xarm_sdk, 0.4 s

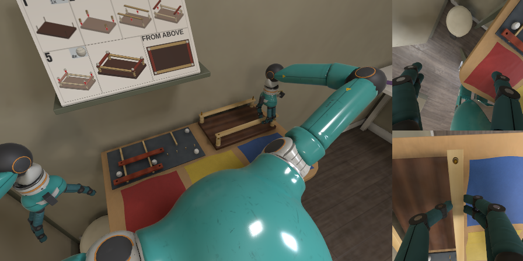R 364 -506 93, -4 3 -100, -99 16 4, 16, tips 0 -17 145, 12 17 146, -12 16 146. L 332 329 184, 0 -1 -100, 34 -94 1, 126, tips 0 75 145, 12 -74 147, -12 -74 147. Base. Camera -74 147 719, 61 -38 -69, -55 -84 -3
right.set_servo_cartesian([364.0, -506.0, 92.6, 177.5, 1.5, -99.2])
right.set_gripper_position(108)
right.move_thumb(0.0, -16.7, 144.9)
right.move_index(11.5, 16.5, 146.3)
right.move_middle(-11.5, 16.4, 146.3)
left.set_servo_cartesian([331.5, 329.5, 183.9, 179.6, -0.2, 19.9])
left.set_gripper_position(850)
left.move_thumb(0.0, 75.1, 145.4)
left.move_index(11.5, -74.1, 146.5)
left.move_middle(-11.5, -74.1, 146.5)
base.move(0.0, 0.0, 0.0)

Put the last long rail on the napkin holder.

right.set_servo_cartesian([363.6, -505.5, 86.2, 177.5, 1.6, -99.2])
right.set_gripper_position(7)
right.move_thumb(0.0, 5.2, 134.7)
right.move_index(11.5, -1.3, 139.4)
right.move_middle(-11.5, -1.3, 139.2)
base.move(0.1, 0.0, 0.0)
